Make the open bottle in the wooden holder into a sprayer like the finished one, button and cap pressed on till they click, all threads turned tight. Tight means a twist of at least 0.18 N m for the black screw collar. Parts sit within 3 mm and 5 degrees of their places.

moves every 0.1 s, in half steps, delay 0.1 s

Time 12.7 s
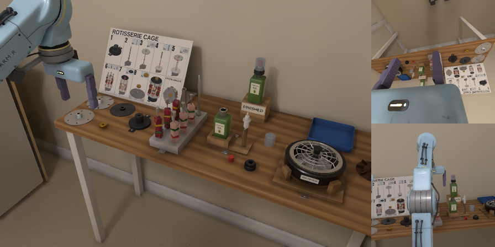C534 R435589405500600500411500546072e392584353

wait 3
R500502500e495488493
Re490478488
Re490474488
Re491474487
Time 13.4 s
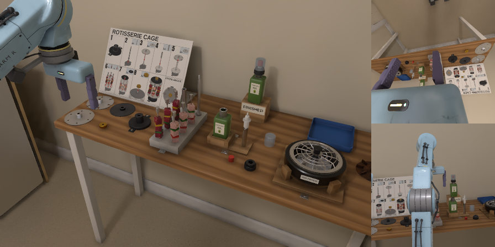C534 R435589405500600500411500546072e390580352

Re489470486
Re487466485
R499500502e487464485
Re487460485
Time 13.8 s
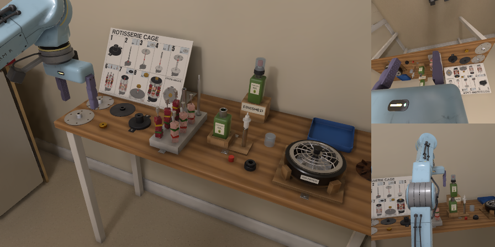C534 R435589405500600500411500546072e388573348

Re487458485
Re487456485
Re488456487
Re490456488
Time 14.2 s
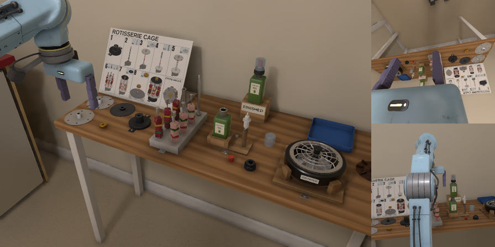C534 R435589405499600500411500546072e385563346

Re492456489
Re492456489
Re493456492
R500500500e493456492
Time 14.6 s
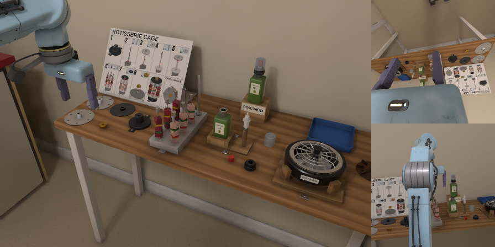C534 R435589405499600500411500546072e384554344

Re495456493
Re496456496
Re497458496
Re497458496
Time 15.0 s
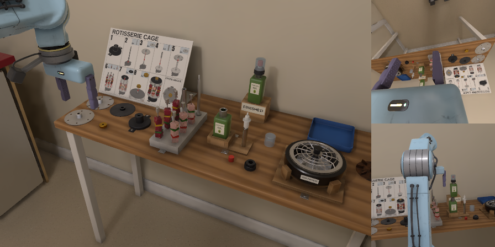C534 R435589405500600500411500546072e383544342

Re498458499
Re498458499
Re500460500
R500498500e500464500
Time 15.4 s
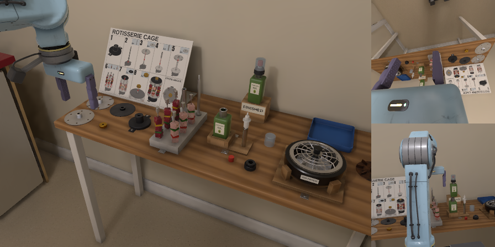C534 R435589405500600500411500546072e383535342

Re500470500
Re502476501
Re502480501
hold
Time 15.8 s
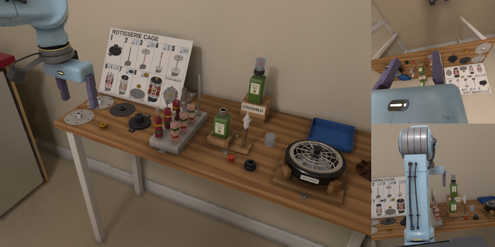C534 R435589405500600500411500546072e383529343

Re500488500
hold
hold
hold
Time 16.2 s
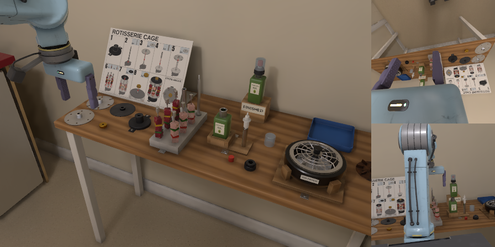C534 R435589405500600500411500546072e383528343

hold
B501500499
B507500495
B517500489
B529500481
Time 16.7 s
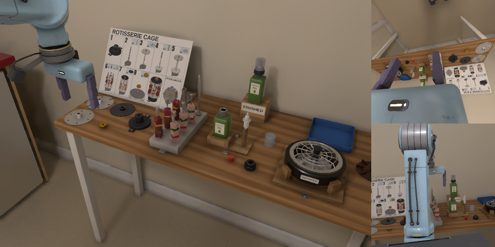C534 R437589406500600500412500547072e385528345

B539501473
R501500503 B548502467
B555503463
B560504460
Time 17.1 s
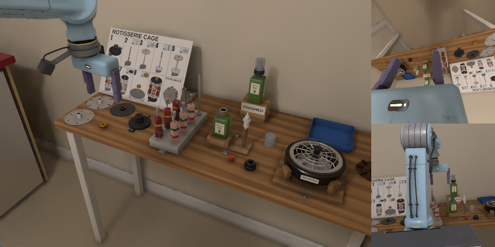C534 R453589416500600500416500555072e397528361

B563507457
B563510456
B562511457
B557512460
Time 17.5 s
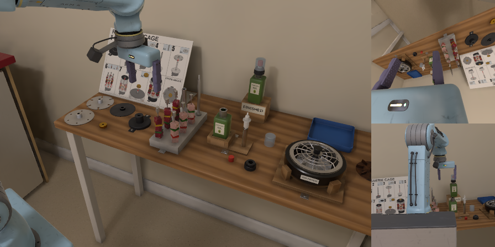C534 R476589430500600500424500565072e413528383

B551513464
B544512468
B535510475
B520507482
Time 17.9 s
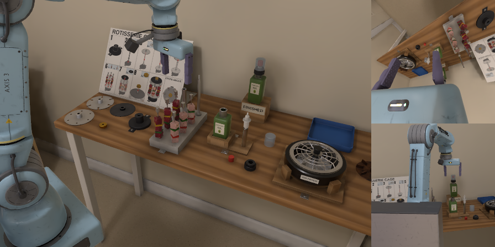C534 R494589439499600500432500573072e425528398

B506503490
hold
hold
hold
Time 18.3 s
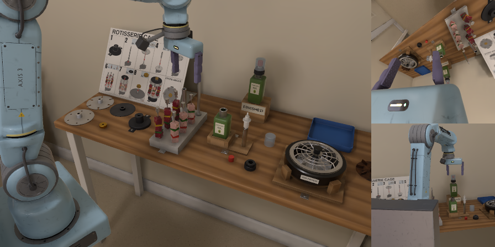C534 R496589439500600500433500575072e426528399

hold
hold
hold
R521504510500500500460
R546512523500500500460
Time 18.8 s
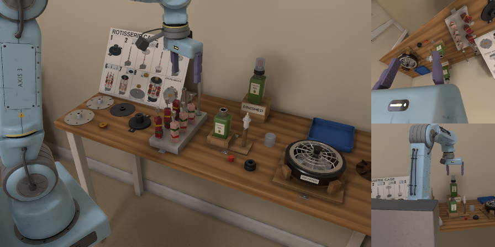C534 R497589440500600500433500575072e428528400

R567528535500500500460
R576540540500500500468
R580548542
R580550542
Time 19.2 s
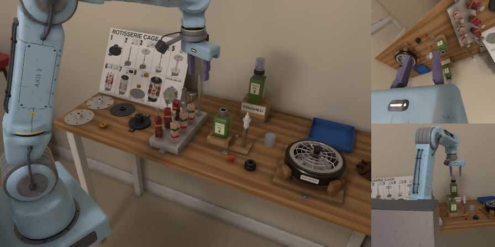C534 R512596447499600500433500575030e444534409

R578552540502498498500
R578554540
R576556540
R576560540
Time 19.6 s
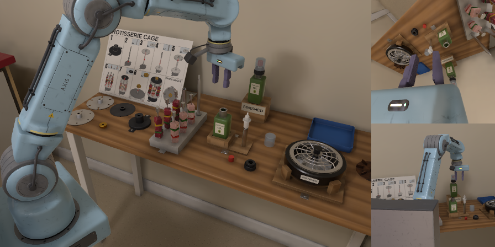C534 R529607456500600500433500574030e461546418

R574562538
R573564536
R559562530
R546558525
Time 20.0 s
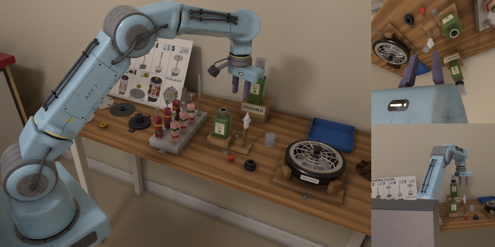C534 R545621464500600500432500574030e475561426

R529544515
R512528505
R502514500
hold
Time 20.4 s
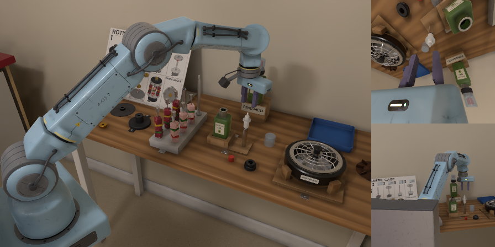C534 R550630467500600500432500574030e479566428

R502502500
R500500500
hold
hold
R504520504
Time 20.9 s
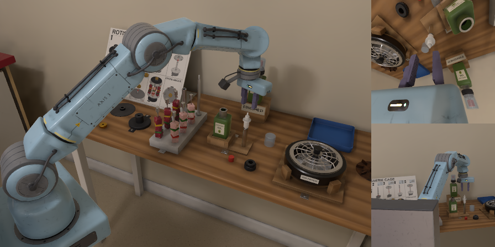C534 R550630467500600500433500574030e479566428

R507540507
R507552507
R504552504
R502540500
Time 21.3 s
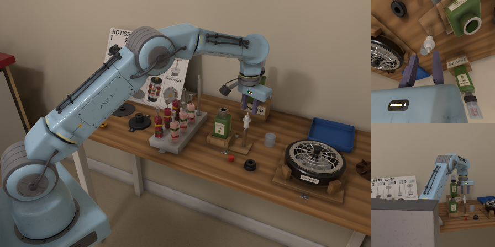C534 R552639468500600500432500574030e482571430

R502526496
R502514496
R502508498
hold
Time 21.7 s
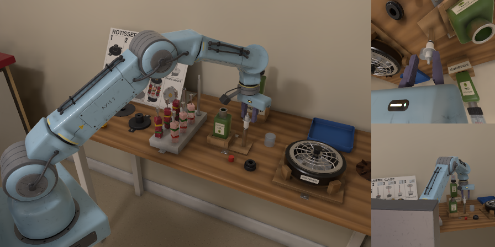C534 R552644468500600500432500574030e483572429

R500500500500500500470
hold
hold
hold
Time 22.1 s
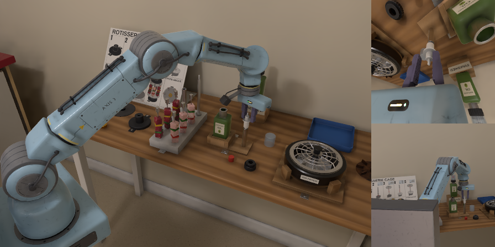C534 R552645468500600500432500574014e483572430

hold
hold
hold
hold
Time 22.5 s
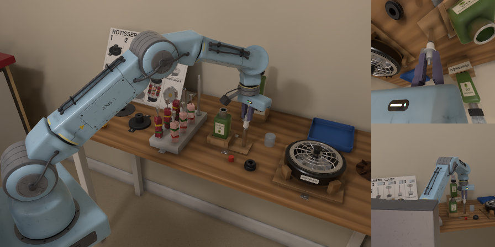C534 R552645468500600500432500574012e483572430

R500474500
R500446500
R500424498
R500412500
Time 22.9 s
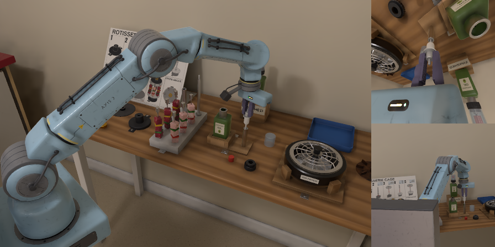C534 R552637468500600500432500574012e481569429

R498412502
R492420503
R479430510
R462436520
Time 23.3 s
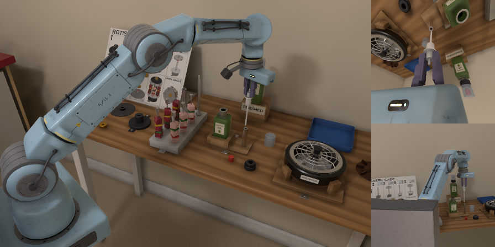C534 R551618468500600500433500574012e478566429

R445448530
R436460536
R438476534
R451494525
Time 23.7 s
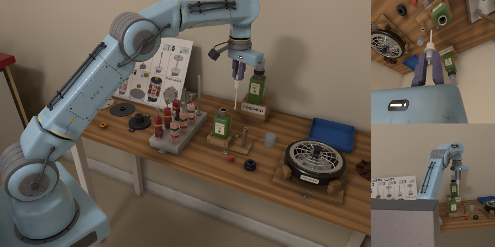C534 R539607475500600500433500574012e469557431

R474508513
R491510507
R498508502
hold
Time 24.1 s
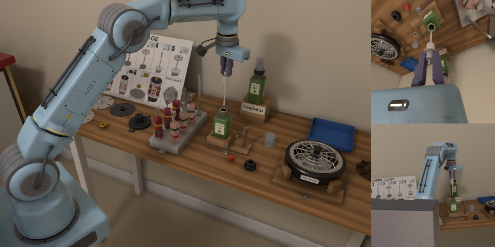C534 R534609478500600500433500574012e466556431

hold
R502500500
hold
hold
R500530498
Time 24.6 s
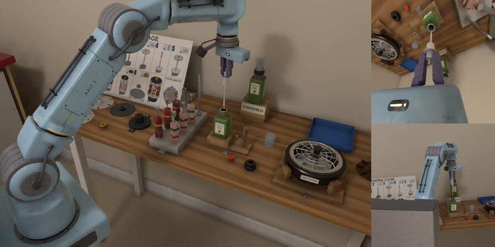C534 R534609478500600500433500574012e466556431

R500562498
R502586500
R500594502
R500582502
